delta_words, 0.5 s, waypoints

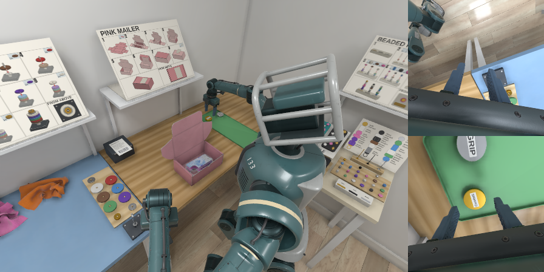R 85 793 1195, 0 100 0, 70 0 -72, 64. L -114 720 328, -8 100 4, -98 -7 -19, 40. Base. Camera 1663, 3 65 76, 100 -5 0

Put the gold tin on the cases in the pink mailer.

R left 8 down 51 near 2 tipaway 0 L right 0
